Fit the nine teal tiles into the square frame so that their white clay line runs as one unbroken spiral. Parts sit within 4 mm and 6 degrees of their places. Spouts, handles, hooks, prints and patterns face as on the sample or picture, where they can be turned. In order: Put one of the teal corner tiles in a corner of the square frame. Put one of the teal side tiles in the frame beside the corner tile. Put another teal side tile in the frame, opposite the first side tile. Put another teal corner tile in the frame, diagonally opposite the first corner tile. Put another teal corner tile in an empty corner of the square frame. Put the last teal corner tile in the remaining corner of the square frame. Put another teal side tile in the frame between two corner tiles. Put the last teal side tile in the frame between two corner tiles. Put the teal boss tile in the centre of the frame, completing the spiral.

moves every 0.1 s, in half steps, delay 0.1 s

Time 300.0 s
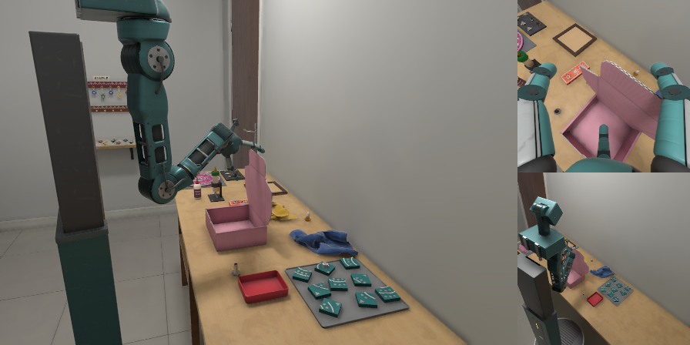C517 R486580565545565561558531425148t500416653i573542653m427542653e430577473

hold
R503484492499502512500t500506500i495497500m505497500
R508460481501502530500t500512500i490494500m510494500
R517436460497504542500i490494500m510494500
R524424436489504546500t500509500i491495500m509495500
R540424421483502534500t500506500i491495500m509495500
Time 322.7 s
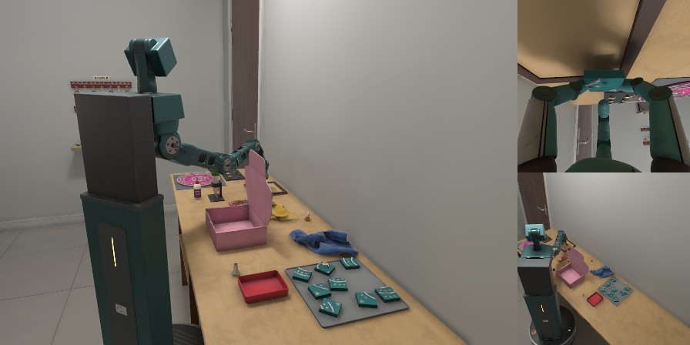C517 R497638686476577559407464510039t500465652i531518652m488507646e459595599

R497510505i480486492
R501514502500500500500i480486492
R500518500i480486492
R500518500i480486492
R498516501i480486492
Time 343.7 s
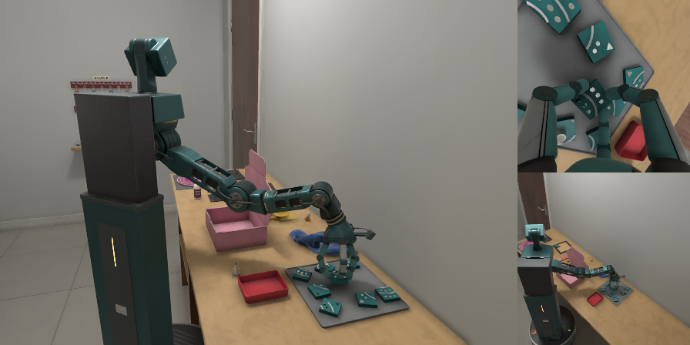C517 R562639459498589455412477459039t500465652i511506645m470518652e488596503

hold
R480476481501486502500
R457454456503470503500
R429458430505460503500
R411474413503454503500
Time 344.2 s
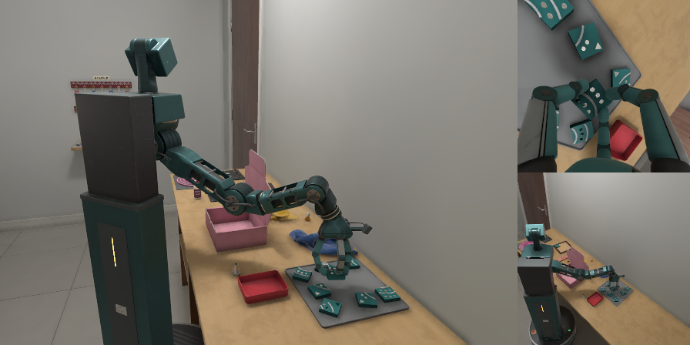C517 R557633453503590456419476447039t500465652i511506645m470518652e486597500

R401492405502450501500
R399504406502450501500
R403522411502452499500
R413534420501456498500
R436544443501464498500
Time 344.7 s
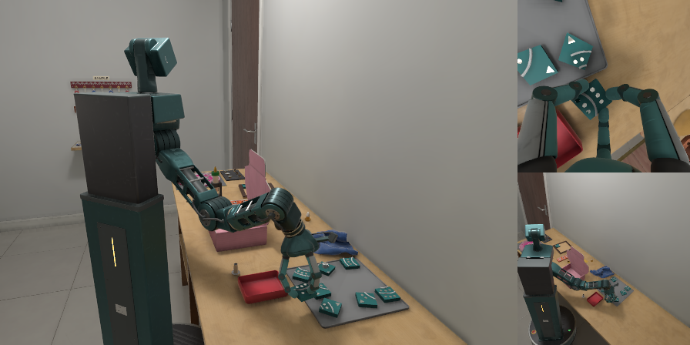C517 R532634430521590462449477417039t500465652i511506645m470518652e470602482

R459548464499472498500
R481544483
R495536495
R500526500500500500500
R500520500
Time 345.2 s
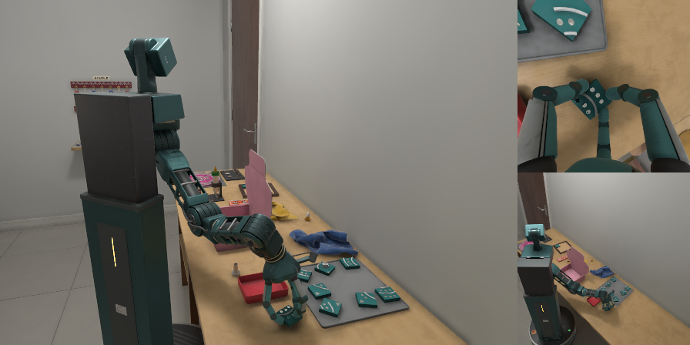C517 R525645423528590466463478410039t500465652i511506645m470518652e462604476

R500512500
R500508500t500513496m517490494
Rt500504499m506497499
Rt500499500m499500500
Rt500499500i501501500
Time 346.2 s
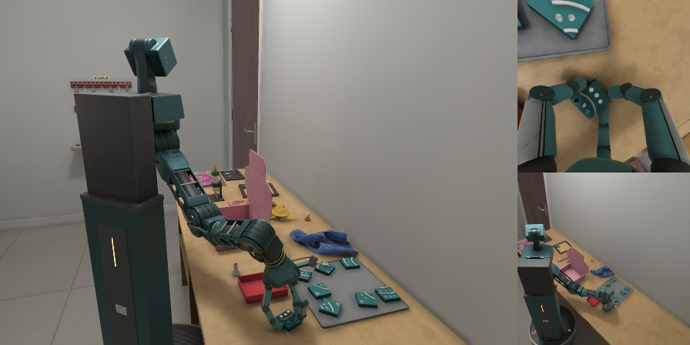C517 R525647423529590467463478410049t500460653i516509647m466520653e462605477

Rt500501500i514508504m501500500
Rt500502500i508505502
R500496500t500502500i505503501
R500492500
hold
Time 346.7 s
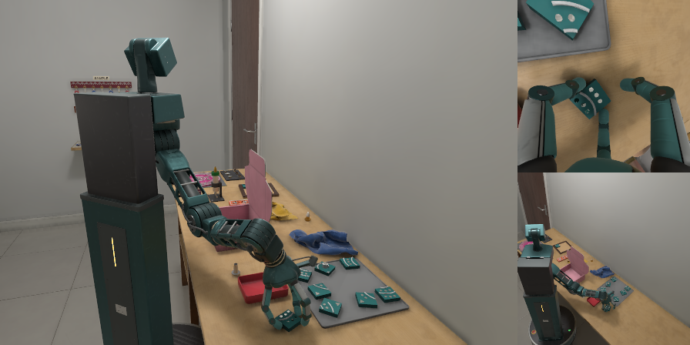C517 R525647423529590466463478410062t500460653i533519652m465520653e462605477

hold
hold
R501492502
R498482501
R500462500500508500500
R498450499498522501500t500498500i502501501m499501500
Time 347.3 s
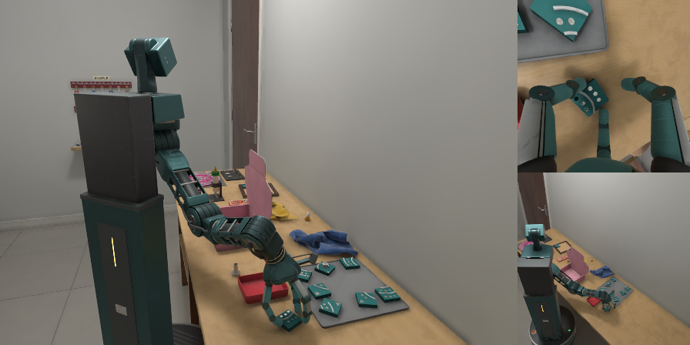C517 R525644423529590466463478410062t500460653i534519652m465520653e462604476

R498460499498544499500
R496482499498564499500i502501500
R494496500497574497500
R494496500497576497500
R494498500495578497500
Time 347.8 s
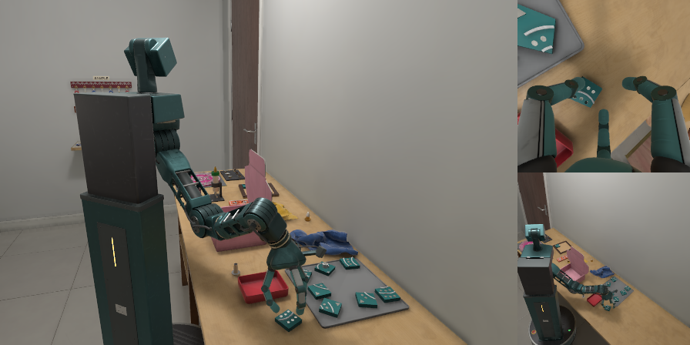C517 R523637422512589456428477434066t500459653i536521653m465520653e463608481

R494496502495578497500
R495500504494578502500
R497500503491576505500
R497502505490570509500
R497504505490564509500
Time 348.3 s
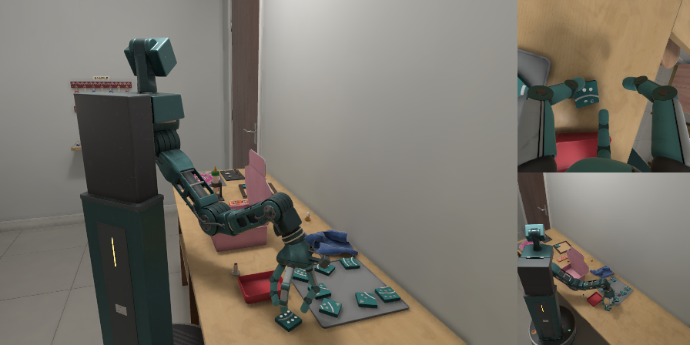C517 R521636422479586454403476498066t500459653i536521652m465520653e470608488

R499508504490552509500
R499510504490538507500
R499512504493520504500
R499512502
hold
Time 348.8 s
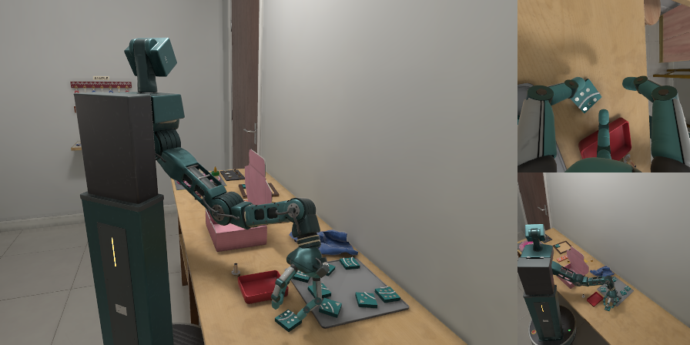C517 R520638424456581461413471539066t500459653i536521652m465520653e478601490

hold
hold
R498514501
R498526501
R498532501502500501500
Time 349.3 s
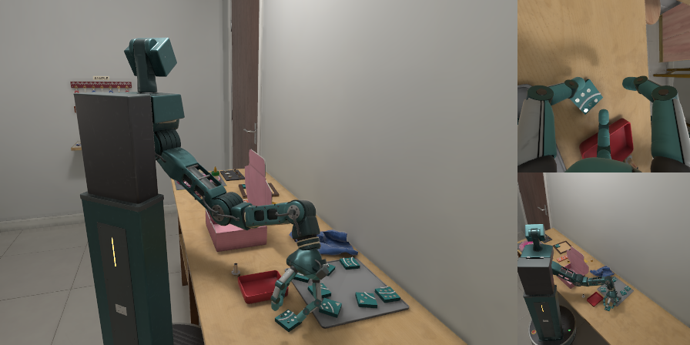C517 R520640424456581461413471539066t500459653i536521652m465520653e477602490

R500528500
R500520500500500500500
R500514500
hold
hold
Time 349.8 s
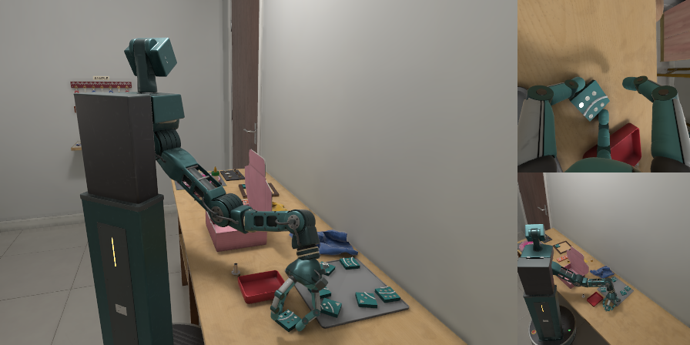C517 R520646423455581461413470539066t500459653i536521652m465520653e477603491

Rt500503500i498499500m503498500
Rt500508500i493496500m508496500
Rt500502500i499499500m502499500
Rt500506499i493496499m507496498
Rt500510497i487493496m514492495
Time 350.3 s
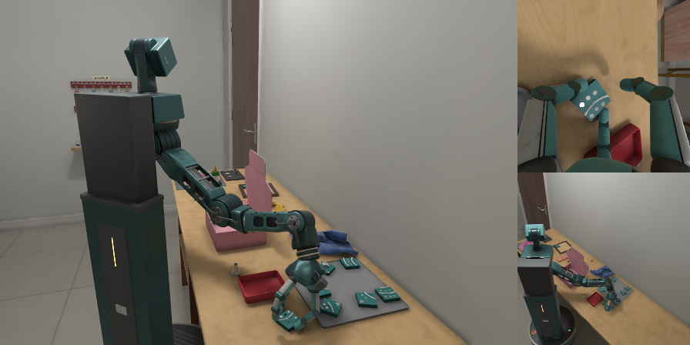C517 R520647424455581461413470539058t500463653i532519652m468519653e477603491

Rt500517494i479488492m522488491
R500498500
R500488500t500519494i488493495m522488492
R500476500t500518495i496498499
R500462500
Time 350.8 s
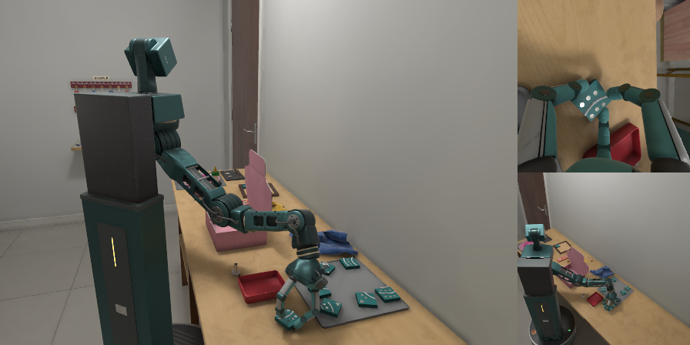C517 R520645424455581461413470539039t500465652i511507645m470517652e477603491

R500458500
R498472501
hold
hold
hold
R515472517502498501500
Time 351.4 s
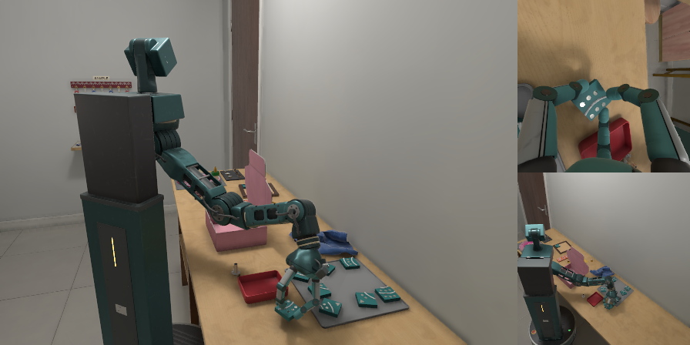C517 R519639424455581461413470539039t500465652i511507645m469518652e477601490

R531444537507498502500
R545420556509496502500
R548410568509494504500
R549402573509492502500
R548402574511492501500
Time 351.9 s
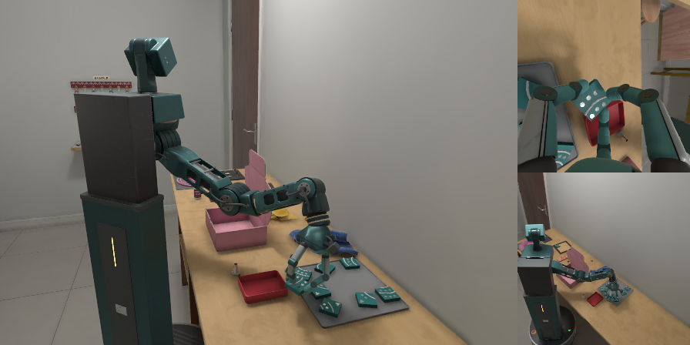C517 R528624434455582464412467534039t500465652i511507645m469518652e484592493

R546404576511492501500
R545402579508492500500
R543404581508492498500
R541404582508492498500
R540406584506492498500
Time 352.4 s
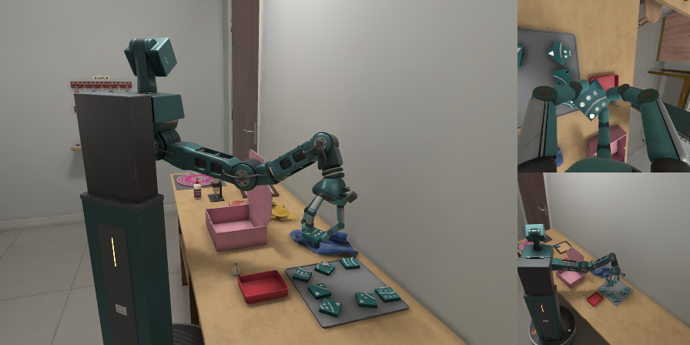C517 R540598455458585467410465525039t500465652i511507645m469518652e494574500

R537408587503490497500
R533412590501490496500
R531414595497490497500
R526420603491490496500
R524424608484490494500
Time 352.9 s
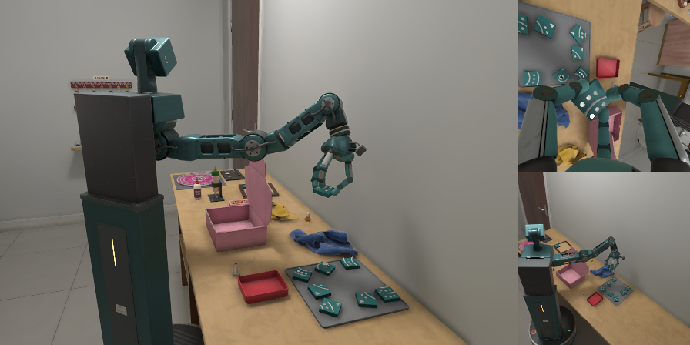C517 R550575478463586466407467516039t500465652i511507645m469518652e500553514

R520430611479490493500
R515434614475492492500
R508440620473490491500
R503442622472490489500
R494450622474488489500
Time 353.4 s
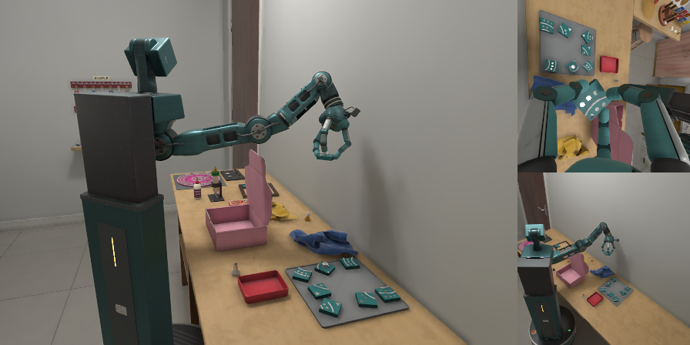C517 R555556507473580446404476513039t500465652i511507645m469518652e501546538

R487454624478488489500
R481462626481488491500
R477464625481486491500
R471474626484484494500
R467482628486482496500
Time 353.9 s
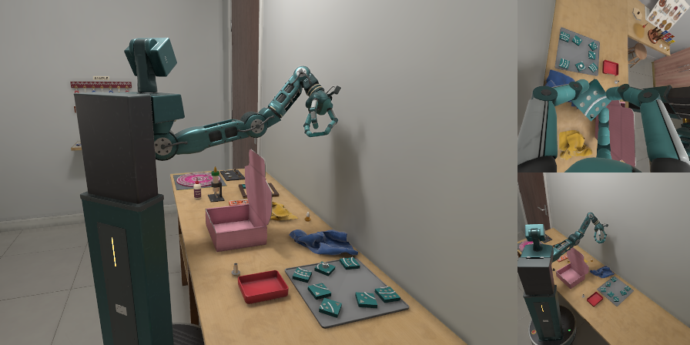C517 R552544540488569429401488505039t500465652i511507645m469518652e496546564

R465492628489478497500
R464504626492474500500
R464518624494470502500
R463530622494464502500
R467544619497458503500
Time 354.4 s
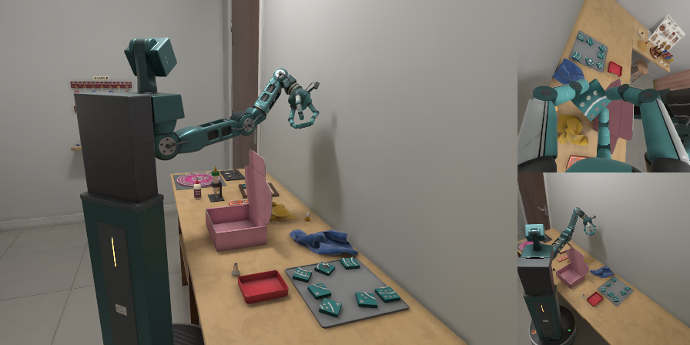C517 R543543573506562422402489485039t500465652i511507645m469518652e484549586

R469554614499456502500
R470564608499452502500
R469570604499450502500
R470576600500450506500
R469578598498450509500
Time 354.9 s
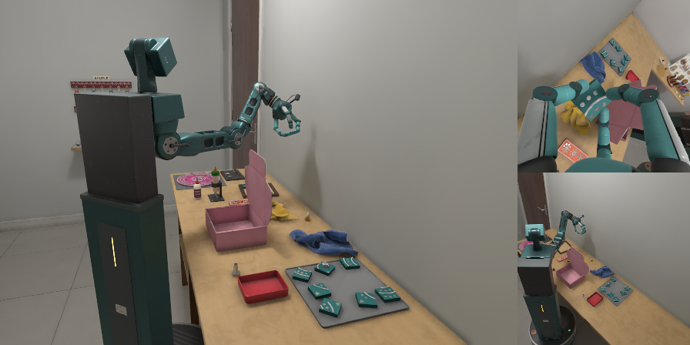C517 R536558604536560429417487446039t500465652i511507645m469518652e471568599

R468580594499450511500
R467584592497450513500
R469586590497450513500
R468586588497450513500
R468586588496450516500
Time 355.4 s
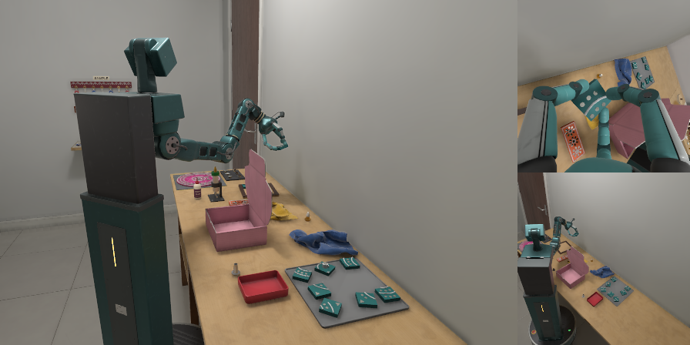C517 R528580629558564450451478415039t500465652i511507645m469518652e460584603

R468588586496450516500
R465590584496450516500
R465590582496450516500
R464590581497450518500
R464590581497450518500
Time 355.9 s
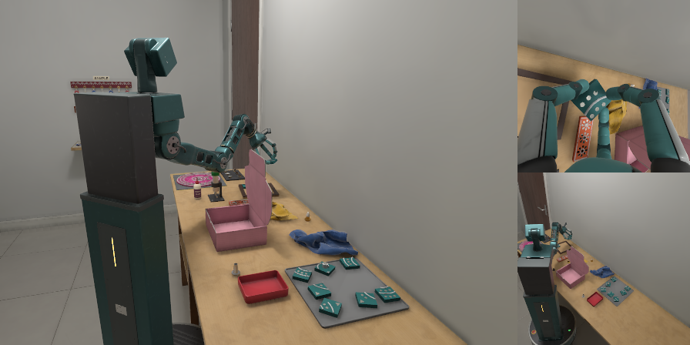C517 R519603653566571476497471404039t500465652i511507645m469518652e454594602

R462590581498450515500
R464590579500452515500
R464584572503456512500m523488491
R466574563505460511500m523489491
R472560549505470509500m523489491
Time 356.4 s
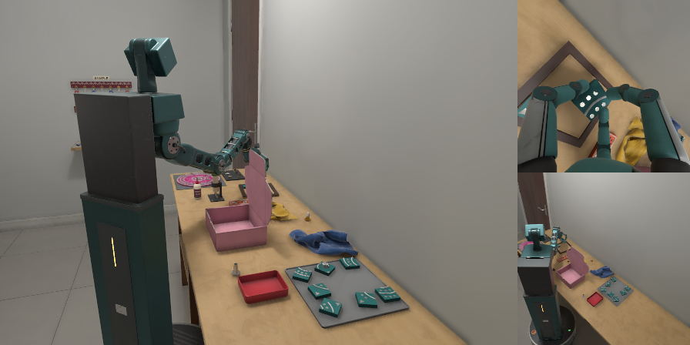C517 R509627675561579503541471413039t500465652i511507645m469518652e452597602

R481544534506478507500m523489491
R488528518m523489491
R497516505m523489491
R501506502501498502500m523489491
Rm523489491
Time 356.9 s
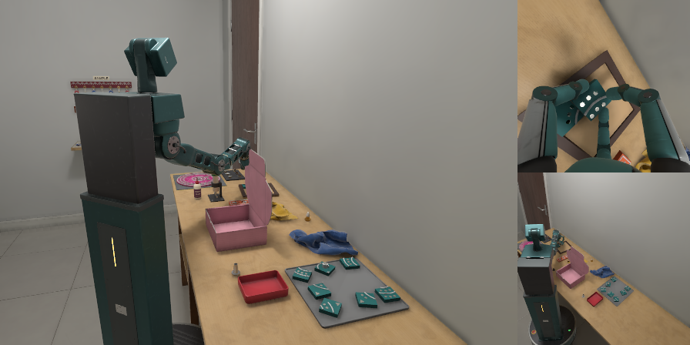C517 R504638683556581515556476421039t500465652i511507645m469518652e452596602

Rm523489491
Rm523489492
Rm523489492
Rm523489491
Rm523489491
R500508500499500498500m523489491
R500516500m523489491
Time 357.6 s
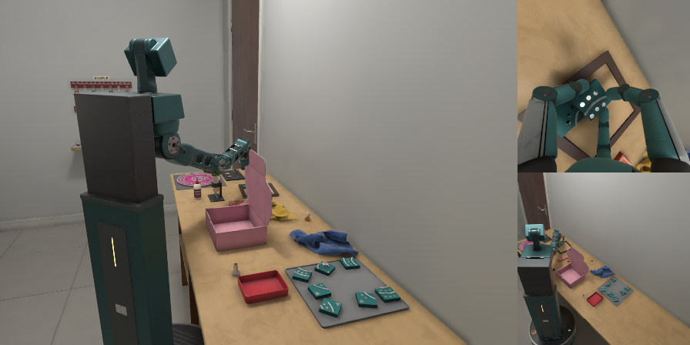C517 R504638683555582516557477421039t500466652i511507645m469518652e452596602

R498522501m523489491
R500520500m523489491
R498516501m523489491
R497510503t500513496m517492494
Rt500504499m506497499
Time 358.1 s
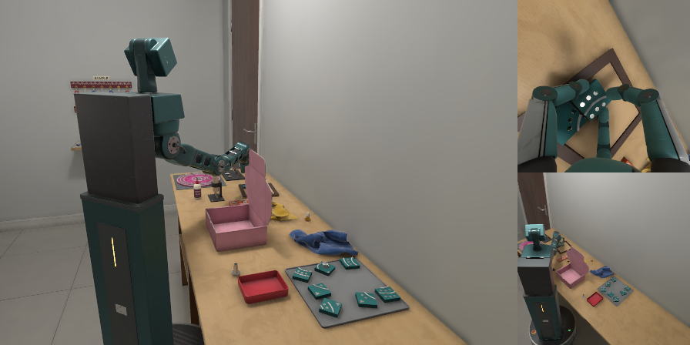C517 R504643683556581515557476421039t500465652i511507645m469518652e452597602

Rt500499500m499500500
Rt500499500i501501500
Rt500499500i502501501m499501500
Rt500498500i503502501m499501500
Rt500495500i508505502m496502500
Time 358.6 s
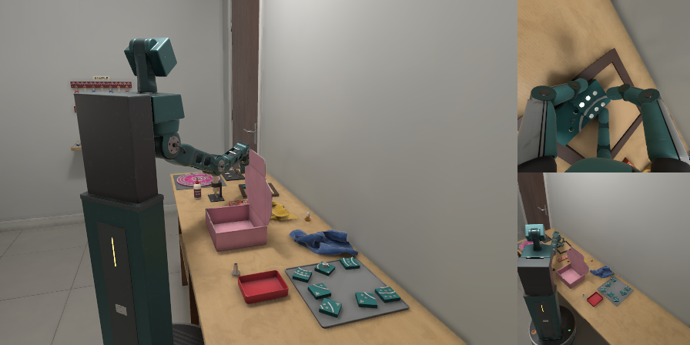C517 R504644684556582515557476421043t500463653i512507646m467519653e452597602

Rt500495500i516509505
Rt500498500i517510505m498501500
Rt500501500i514508505m501499500
R498500501t500502500
R499500502i504503501
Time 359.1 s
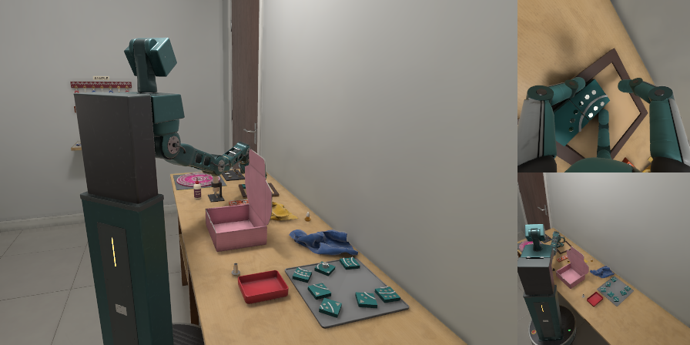C517 R504644684556582515557476421061t500459653i531518652m465520653e452597602

R497500505
R499496504i502501500
R501492502
hold
hold
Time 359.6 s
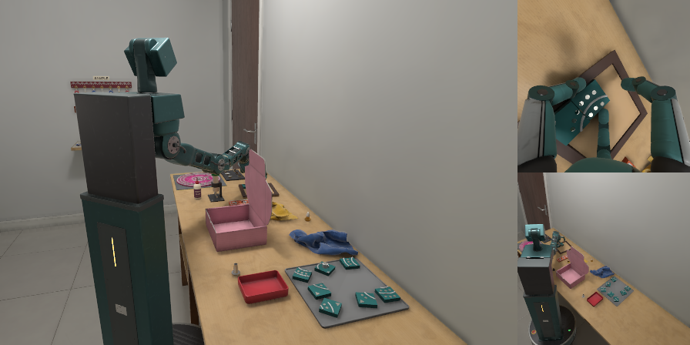C517 R503643684556581515557476421062t500460653i534519652m466520653e452596603

hold
R500492500
R500480500500498500500
R502456501498490494500
R509432504497480488500t500498500i502501500m498501500
R514410506495462481500
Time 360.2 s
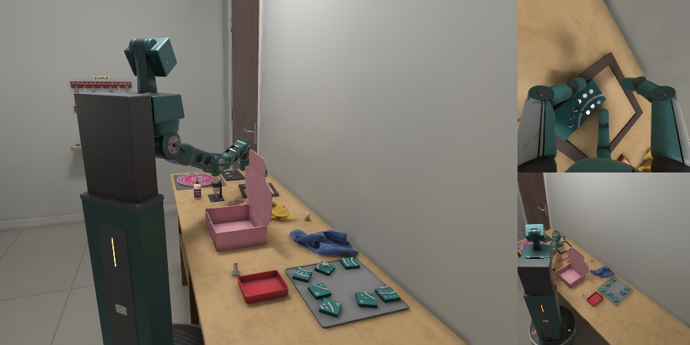C517 R504638684556581517559475423062t500460653i534520652m466520653e452595603

R519398509494448472500
R522392511495440466500
R520390511496438462500
R519390509498438461500
R519390509498440461500
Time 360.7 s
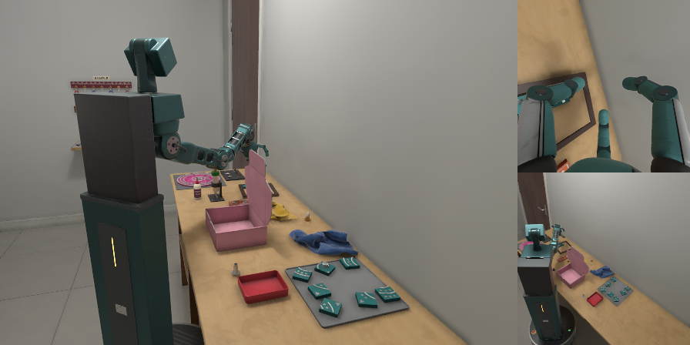C517 R509611687563566541577454456066t500458653i536521652m464521653e456590603

R520392505499442459500
R518392503502440456500
R516394500504440455500
R514394498504442455500
R513394494506444453500
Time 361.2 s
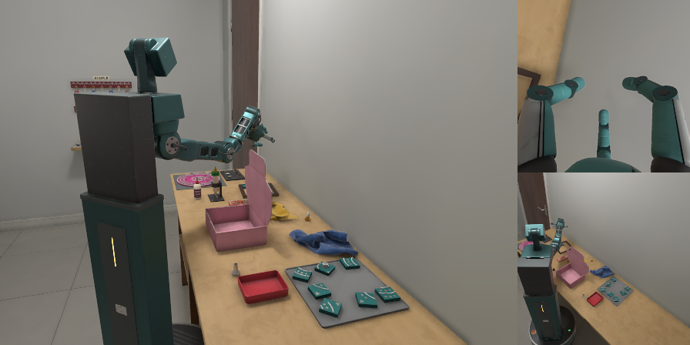C517 R513582690552543574566425497066t500458653i536521652m464521653e464581602

R513396488505444451500
R513398480503446451500
R513396473503446449500
R515398465503446449500
R518402453504448449500
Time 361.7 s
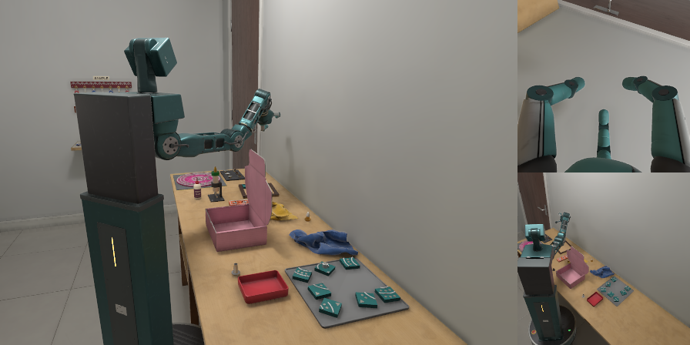C517 R516554686522523595523404518066t500458653i536521652m464521653e474566597

R522406438507452452500
R527412424510454454500
R531424410511458457500
R534432399515462458500
R536444390518468460500
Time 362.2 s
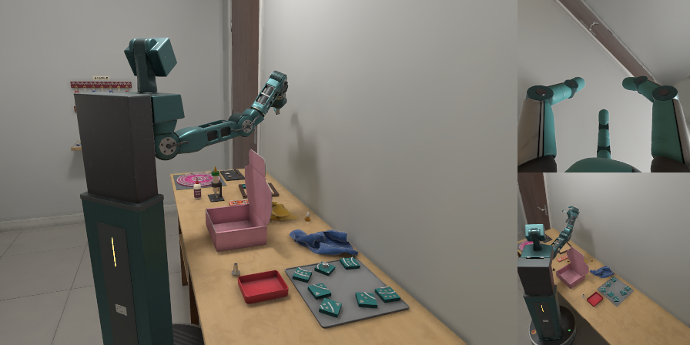C517 R521530669488514598474404511066t500458653i536521652m464521653e485549585

R536454384518472462500
R533464379518476466500
R532472375516478467500
R532484375512482470500
R531490373511488472500
